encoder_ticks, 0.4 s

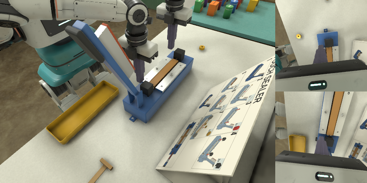R joints 122 -3 -120 74 -49 73 -32, 468 43 916, 0 0 -100, 100 8 0, 0. L joints 120 52 -112 102 108 -89 -38, 451 270 934, 0 1 -100, 100 8 0, 0. Torso joints 269. Camera 804 -300 1385, -48 46 -75, 74 67 -6
3432,2016,687,2892,1485,2882,1680,0,3416,2638,778,3213,3275,1030,1612,0,269

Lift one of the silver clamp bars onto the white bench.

3433,2016,687,2893,1485,2882,1680,0,3414,2638,747,3223,3270,1065,1611,0,268
